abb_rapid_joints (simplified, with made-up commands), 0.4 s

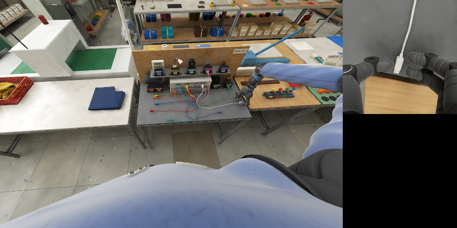R joints 76 60 -108 73 -61 -5 93, 736 -699 21, 0 -12 -99, 98 20 -2, 22, tips 0 -22 159, 15 23 160, -15 22 160. Torso joints 878. Base. Camera 125 -15 879, 52 -3 -85, -6 -100 -1
MoveAbsJ [76.4,60.4,-108.2,73.0,-60.7,-5.1,92.9], v10, fine, tool0;
g_MoveTo 22.2;
Set_thumb [0.0,-22.1,158.5];
Set_index [15.2,22.6,160.3];
Set_middle [-15.2,22.4,160.2];
Set_torso [878.5];
Set_base [0.0,0.0,0.0];

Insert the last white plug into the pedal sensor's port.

MoveAbsJ [75.2,59.8,-108.1,71.9,-59.6,-5.0,92.1], v40, fine, tool0;
g_MoveTo 15.4;
Set_thumb [0.0,-21.1,157.7];
Set_index [15.2,17.7,159.3];
Set_middle [-15.2,17.7,159.3];
Set_base [0.1,0.0,0.0];
